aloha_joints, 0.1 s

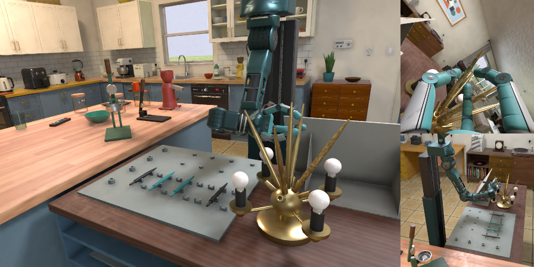R joints 3 20 93 89 -113 -8, 494 221 267, 29 94 17, 81 -34 48, 30, tips 0 -23 153, 20 12 153, -20 12 152. Torso joints 743. Base. Camera 1201 335 481, -82 -48 -31, -49 87 -6
[0.049, 0.352, 1.628, 1.545, -1.966, -0.132, 0.20, 0.000, -0.023, 0.153, 0.020, 0.012, 0.153, -0.020, 0.012, 0.152, 0.743, 0.000, 0.000, 0.000]

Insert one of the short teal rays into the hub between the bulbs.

[0.075, 0.331, 1.662, 1.553, -1.976, -0.133, 0.19, 0.000, -0.022, 0.153, 0.020, 0.012, 0.153, -0.020, 0.011, 0.153, 0.743, 0.000, 0.000, 0.001]
